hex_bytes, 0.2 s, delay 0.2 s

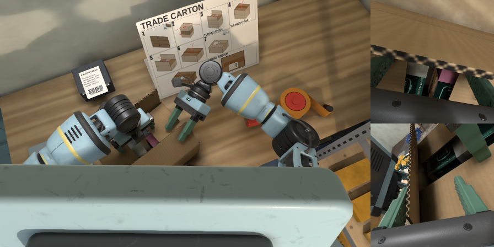R -37 817 272, -53 40 -75, -56 50 66, 65. L -162 847 262, 0 100 0, 75 0 66, 110. Base. Camera 967, -1 94 34, 100 1 0

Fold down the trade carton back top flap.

7E38438186E57FF5D76B7800800800800800800000800800800
